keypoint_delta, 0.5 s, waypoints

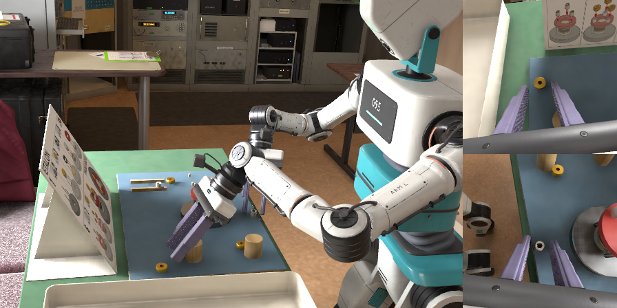R 110 737 1407, -5 85 -53, -100 0 9, 36. L -78 700 1127, -56 80 -19, -32 0 95, 43. Base. Camera 766, 3 38 92, 100 -7 0

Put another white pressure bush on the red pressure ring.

R501500500472500503527500498 L500500500 B500500500
